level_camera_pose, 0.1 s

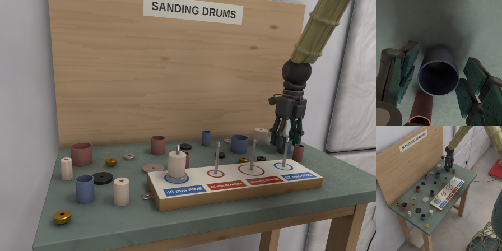R 342 279 872, 0 100 0, 94 0 33, 58. Camera 1180, 1 27 96, 100 -5 0
R585570468500600500594500533058

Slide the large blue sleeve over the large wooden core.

R586570468500600499594500533038
